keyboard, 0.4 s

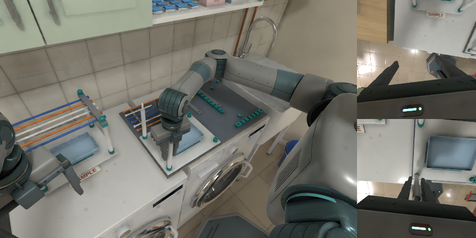R 8 618 435, -1 100 0, 84 1 54, 30. L -253 472 162, 0 100 0, 58 0 82, 128. Base. Camera 736, 5 70 71, 100 -7 0

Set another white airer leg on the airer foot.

R> a12 r2 w74
